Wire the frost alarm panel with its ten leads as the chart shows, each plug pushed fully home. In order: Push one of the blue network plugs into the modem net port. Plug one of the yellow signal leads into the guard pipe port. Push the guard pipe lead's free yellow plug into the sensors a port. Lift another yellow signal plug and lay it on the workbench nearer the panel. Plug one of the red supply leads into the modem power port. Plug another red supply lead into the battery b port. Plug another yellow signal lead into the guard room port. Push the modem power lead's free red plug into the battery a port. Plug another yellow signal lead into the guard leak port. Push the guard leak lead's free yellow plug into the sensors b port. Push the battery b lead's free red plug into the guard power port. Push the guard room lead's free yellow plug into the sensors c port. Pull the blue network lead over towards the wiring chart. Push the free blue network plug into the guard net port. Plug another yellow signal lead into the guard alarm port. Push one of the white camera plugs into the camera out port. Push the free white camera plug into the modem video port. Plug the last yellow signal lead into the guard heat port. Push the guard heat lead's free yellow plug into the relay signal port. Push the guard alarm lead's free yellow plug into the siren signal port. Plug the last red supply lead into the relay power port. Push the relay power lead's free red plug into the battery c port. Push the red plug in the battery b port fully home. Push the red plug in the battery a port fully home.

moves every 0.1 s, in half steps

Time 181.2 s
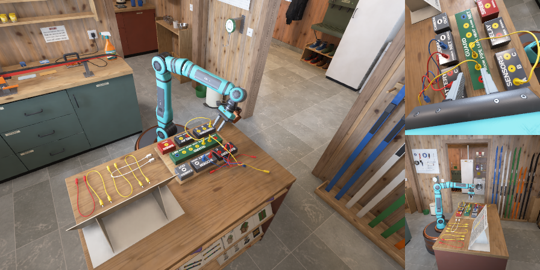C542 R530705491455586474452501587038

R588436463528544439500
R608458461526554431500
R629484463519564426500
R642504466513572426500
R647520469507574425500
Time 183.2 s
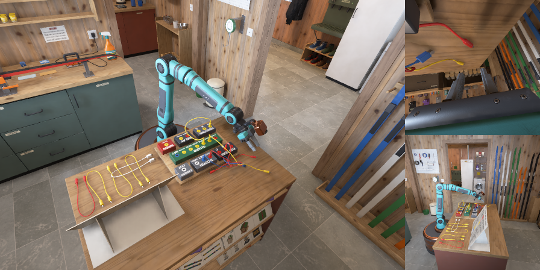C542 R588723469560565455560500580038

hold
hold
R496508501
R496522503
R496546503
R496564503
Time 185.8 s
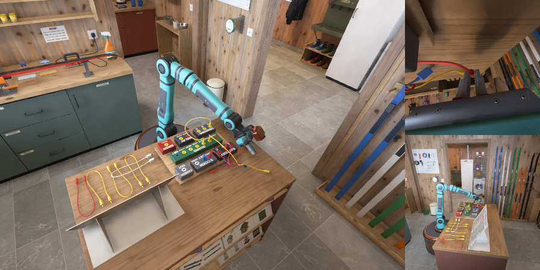C542 R588732469560566455560500580012

hold
hold
hold
hold
hold
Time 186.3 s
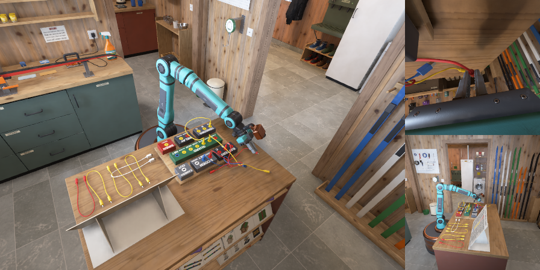C542 R588730469560565455560500580012

hold
R496492501
R496484501
R498472500
R498458502
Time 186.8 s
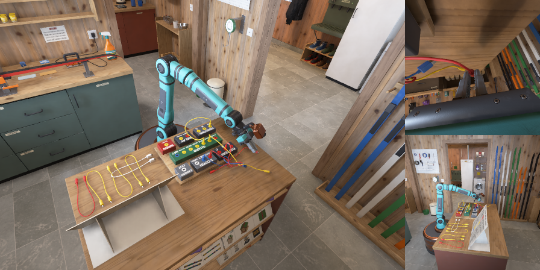C542 R588728469560566455560500580012

R498444502
R495432503502498502500
R489426508508496509500
R482422512513492516500
R472424520520486528500
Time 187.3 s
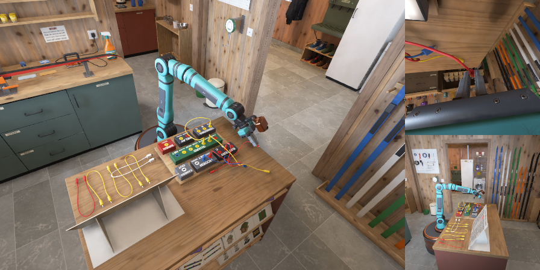C542 R586715470558571459558500582012

R461426529527478541500
R448434535532466555500
R438444538534456562500
R430460535528444566500
R425474532522432565500
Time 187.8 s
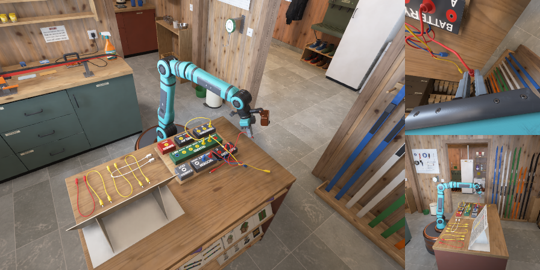C542 R575704477533594488533501594012

R424488526515422562500
R423496520509416561500
R425504514500414559500
R429506511494412559500
R436508507486414558500
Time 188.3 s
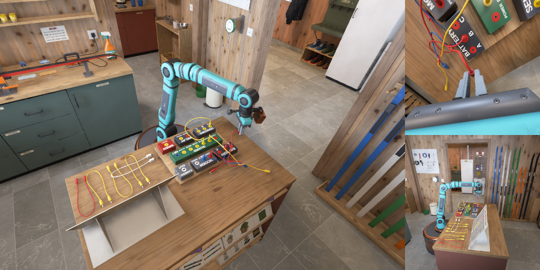C542 R561704480495600497474501597012

R444508506479414557500
R454510504471416555500
R466512503464418553500
R478518501461422547500
R486526501460430541500
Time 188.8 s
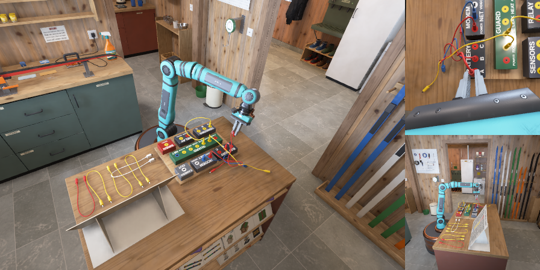C542 R553707480469588465425500566012

R492536502463442530500
R496546501470454523500
R498552502478468513500
R498552500487480507500
R498542502
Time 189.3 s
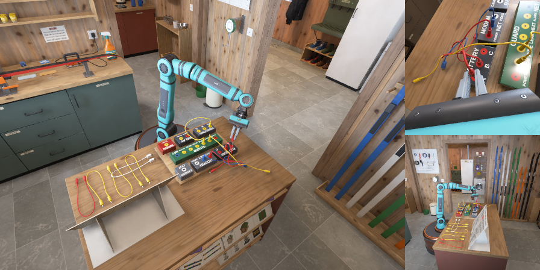C542 R553717480470576442410499544012

R498528502
R498516502
hold
R496502501
hold
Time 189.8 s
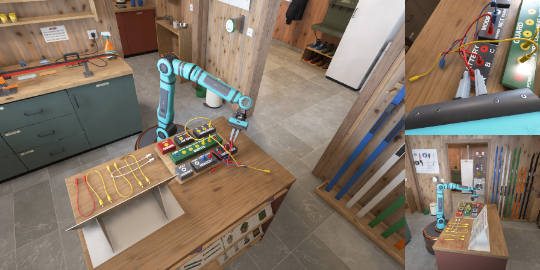C542 R553720480471576442410499543012

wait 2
R498498502
R498502502
R499506504
R499510504498502500500
R498512502
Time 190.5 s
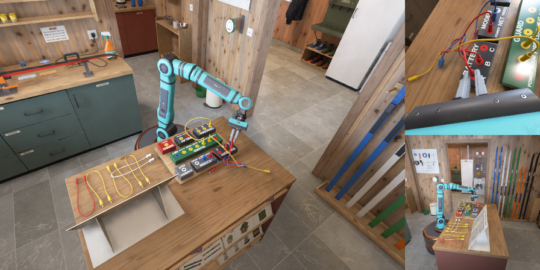C542 R553721481471576442410499544012

R498512502
R498512500500500500500
R498510502
R498510500
R498512500
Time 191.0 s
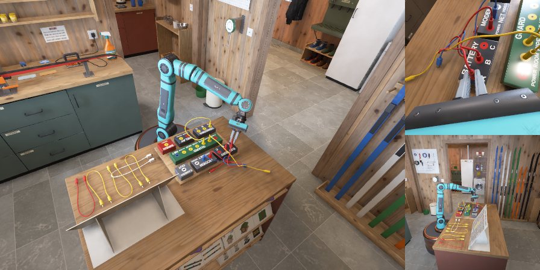C542 R553724481470576442410499544012

R496512501
R498514502
R498516502
R498518500
R498520500
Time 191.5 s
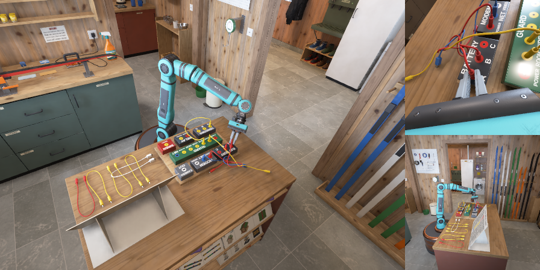C542 R553726481470575441410499544012

R498522500
R498520500
hold
R498498500502500500500
hold
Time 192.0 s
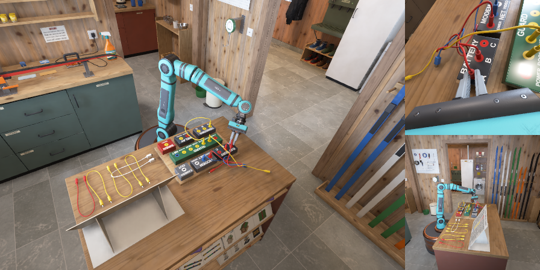C542 R553727481470575441410499544012

hold
hold
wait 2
R498496500502498500500
hold
hold
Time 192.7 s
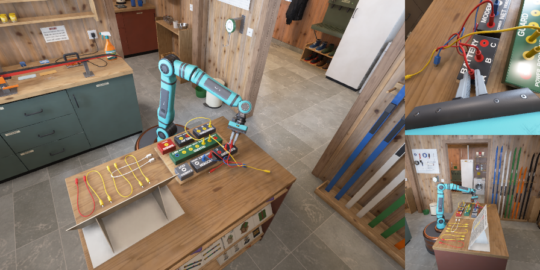C542 R553727480470576442410499544012

hold
hold
R496496503498500500512
hold
hold
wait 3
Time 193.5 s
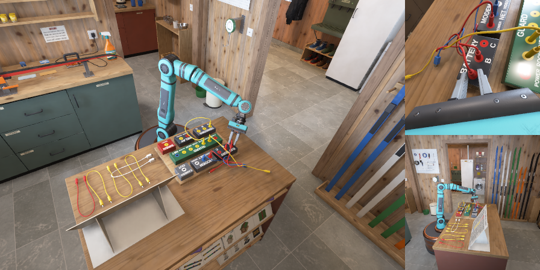C542 R553727481470575441410499544024

hold
R501492504
R502486508
R505474513
R506462519
R507440523502502498500
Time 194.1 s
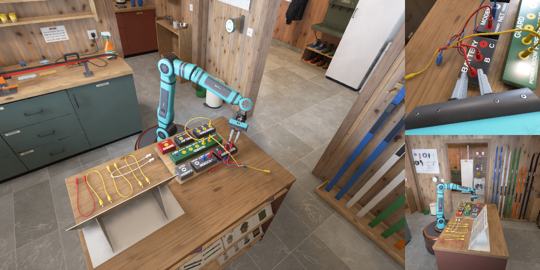C542 R554724482470575441410498544024

R509420523504504497500
R506394517511512494500
R505378513520520488509
R504362507530532479500
R505354503539544471500
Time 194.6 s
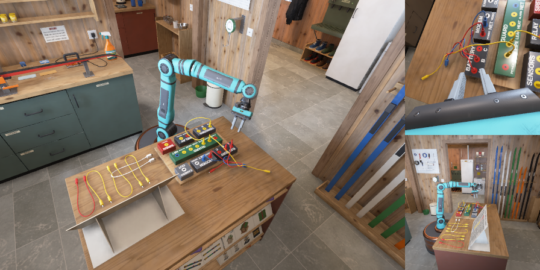C542 R556701486470584455416500554033

R517360494543554462500
R534376485544560456500
R557404472541564453500
R581434458535564454500
R609470444528564457500
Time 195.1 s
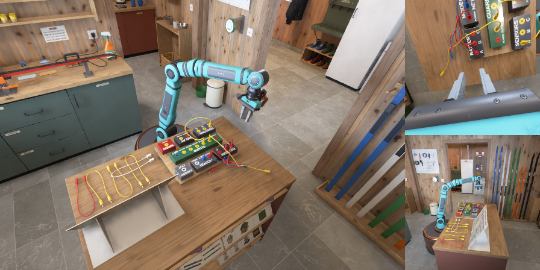C542 R566680481488599491446501584033

R629498432522562461500
R641518423516562460500
R642530419512562459500
R630544417509560453500
R612556419507560447500
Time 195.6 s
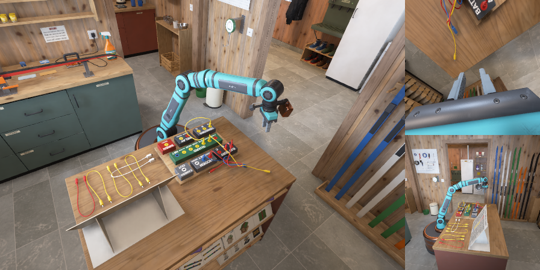C542 R594685465515599501487501599033

R583574417501558438500
R556588417498556431500
R528600420491554426500
R509610425487550427500
R494612434482544436500
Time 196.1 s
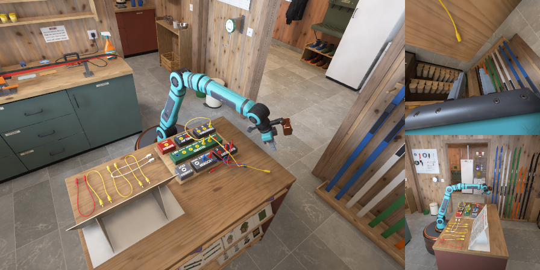C542 R604704449557581486524500597033

R488608445483538446500
R490596461486528462500
R491578475489518476500
R493556485
R495534495
